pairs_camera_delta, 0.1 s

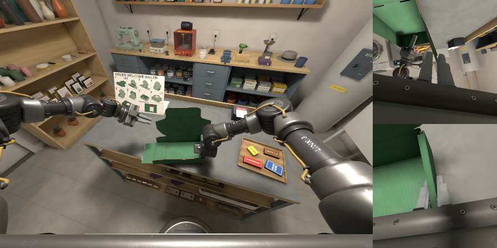R 95 152 776, -2 18 98, 100 -2 2, 9. L -210 -17 700, 81 30 51, 13 -93 34, 10. Base. Head 0 47. Camera 703, 0 -68 -73

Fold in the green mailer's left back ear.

R: position x=+0 y=+0 z=+0 rotation rx=+0.3 ry=+0.0 rz=+0.0 grip=-9 | L: position x=-20 y=+30 z=+15 rotation rx=+13.9 ry=+3.3 rz=+9.3 grip=-10 | base forward=+0 left=+0 turn_left=+0.0
